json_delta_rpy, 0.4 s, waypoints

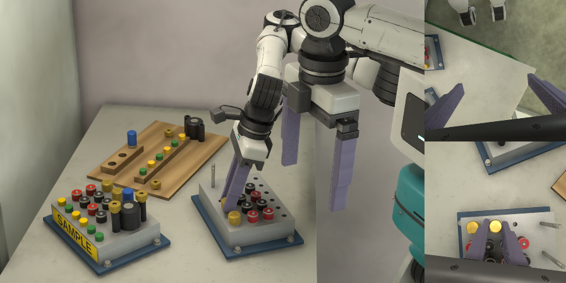R 404 -298 81, 26 -8 -96, -29 -96 0, 24. L 437 57 344, 0 0 -100, 0 100 0, 128. Base. Camera 946 826 894, -36 -80 -47, -91 40 1

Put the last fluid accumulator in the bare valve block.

{"right": {"position": {"x": -1.1, "y": 0.2, "z": -7.5}, "rotation": {"roll": 0.1, "pitch": 0.7, "yaw": 0.0}, "grip": 0.12}, "left": {"position": {"x": 0.3, "y": -0.3, "z": -0.1}}, "base": {"forward": -0.1, "left": 0.0, "turn_left": 0.0}}
